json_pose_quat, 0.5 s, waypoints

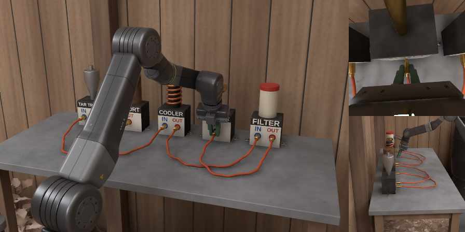R 751 147 48, 33 17 -93, 46 -89 0, 14. Base. Camera -311 -729 589, 66 68 -33, 71 -70 -1
{"arm": {"position": [0.751, 0.147, 0.048], "rotation": [0.046, -0.954, -0.230, -0.186], "gripper": 0.014}, "base": [0.000, 0.000, 0.000]}

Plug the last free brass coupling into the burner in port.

{"arm": {"position": [0.774, 0.158, 0.049], "rotation": [0.050, -0.949, -0.230, -0.209], "gripper": 0.000}, "base": [-0.001, 0.000, -0.001]}
